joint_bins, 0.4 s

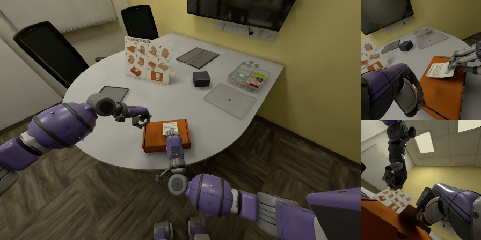R joints 29 19 -70 95 -86 -68 103, 441 6 866, 87 1 -50, 50 1 87, 0, tips 15 42 123, 23 53 125, 7 53 125, -10 43 56. L joints 66 46 -61 95 72 -53 1, 496 125 878, -16 -13 -98, -76 65 4, 0, tips 17 -40 106, 19 -51 107, 7 -44 68, -10 -41 60. Torso joints 479. Base. Head -6 52. Camera 137 -8 1362, 61 -6 -79, -11 -99 0

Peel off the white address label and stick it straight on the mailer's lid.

128 128 128 127 127 128 129 0 127 127 128 128 128 128 128 128 128 128 128 128 142 92 131 64 176 110 39 0 128 128 128 128 128 128 128 128 128 128 128 128 128 128 128 128 128 128
